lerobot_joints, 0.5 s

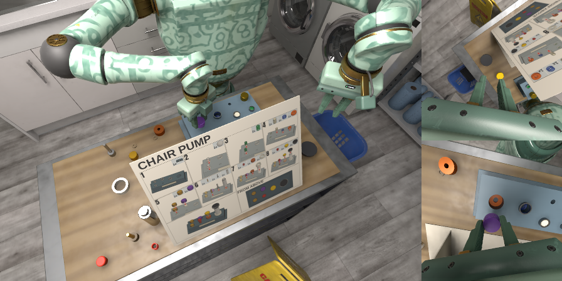R joints 106 36 -102 120 122 -97 -104, 403 -126 118, 0 -1 -100, -59 81 -1, 32. L joints 106 32 -79 82 145 -134 67, 540 185 255, 0 -1 -100, -55 -84 1, 24. Torso joints 318. Base. Camera 817 -162 729, -48 8 -87, 22 98 -3
{"right_j1.pos": 106.5, "right_j2.pos": 36.1, "right_j3.pos": -102.0, "right_j4.pos": 119.6, "right_j5.pos": 121.9, "right_j6.pos": -97.0, "right_j7.pos": -104.1, "right_grip.pos": 29, "left_j1.pos": 106.1, "left_j2.pos": 32.2, "left_j3.pos": -79.4, "left_j4.pos": 82.1, "left_j5.pos": 144.8, "left_j6.pos": -133.7, "left_j7.pos": 67.4, "left_grip.pos": 21, "t1.pos": 318.3, "forward.pos": 0.0, "left.pos": 0.0, "turn_left.pos": 0.0}

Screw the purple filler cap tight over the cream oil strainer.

{"right_j1.pos": 102.9, "right_j2.pos": 16.5, "right_j3.pos": -97.8, "right_j4.pos": 112.5, "right_j5.pos": 122.4, "right_j6.pos": -98.9, "right_j7.pos": -122.4, "right_grip.pos": 25, "left_j1.pos": 106.0, "left_j2.pos": 32.2, "left_j3.pos": -79.3, "left_j4.pos": 82.1, "left_j5.pos": 144.8, "left_j6.pos": -133.7, "left_j7.pos": 67.4, "left_grip.pos": 21, "t1.pos": 318.5, "forward.pos": -0.1, "left.pos": -0.1, "turn_left.pos": 0.0}
